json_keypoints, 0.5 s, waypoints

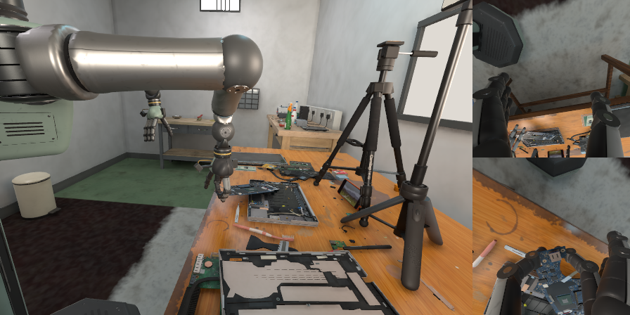R 513 -199 801, 0 0 -100, 21 98 0, 9, tips 0 -16 144, 23 90 138, 0 12 146, -23 92 138. L 499 295 934, 7 -15 -99, 91 42 0, 126, tips 0 76 145, 23 -74 147, 0 -74 147, -23 -74 147. Camera 90 -750 1148, 63 72 -28, 76 -65 5
{"right": {"points": [513.6, -198.5, 920.9, 510.4, -213.0, 800.9, 516.5, -184.1, 800.9], "thumb": [0.0, -15.6, 144.2], "index": [23.0, 90.4, 138.4], "middle": [0.0, 11.6, 146.0], "ring": [-23.0, 92.3, 137.7]}, "left": {"points": [490.5, 312.9, 1052.4, 565.2, 325.8, 934.1, 432.8, 264.0, 934.0], "thumb": [0.0, 75.7, 144.9], "index": [23.0, -74.1, 146.5], "middle": [0.0, -74.1, 146.5], "ring": [-23.0, -74.1, 146.5]}}

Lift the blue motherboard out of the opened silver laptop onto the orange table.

{"right": {"points": [514.7, -199.6, 921.2, 512.1, -211.4, 801.2, 517.0, -187.9, 801.2], "thumb": [0.0, -13.5, 143.3], "index": [23.0, 95.5, 135.5], "middle": [0.0, 9.1, 145.0], "ring": [-23.0, 94.7, 136.1]}, "left": {"points": [490.4, 312.8, 1052.5, 565.1, 325.7, 934.3, 432.8, 263.9, 934.1]}}
